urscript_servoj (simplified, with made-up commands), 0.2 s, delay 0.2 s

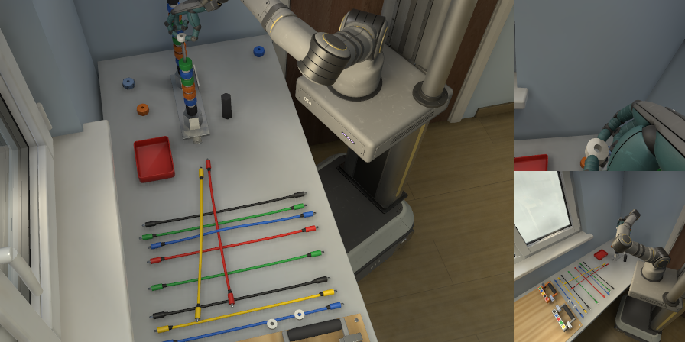R joints -30 65 -108 122 100 73 -31, 401 -276 352, 39 20 -90, 45 -89 -1, 10, tips 14 23 91, 15 54 92, 5 37 56. Torso joints 575. Base. Camera 915 683 1344, -35 -45 -82, -79 61 0
servoj([-0.5223, 1.1426, -1.8851, 2.1362, 1.7523, 1.2691, -0.5338])
rq_move(223)
set_thumb([0.014, 0.023, 0.091])
set_index([0.015, 0.054, 0.092])
set_middle([0.005, 0.037, 0.056])
set_torso([0.575])
set_base([0.000, 0.000, 0.0000])

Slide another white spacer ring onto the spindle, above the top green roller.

servoj([-0.4591, 1.1307, -1.8422, 2.1273, 1.7809, 1.2620, -0.5820])
rq_move(230)
set_thumb([0.014, 0.023, 0.089])
set_index([0.015, 0.051, 0.091])
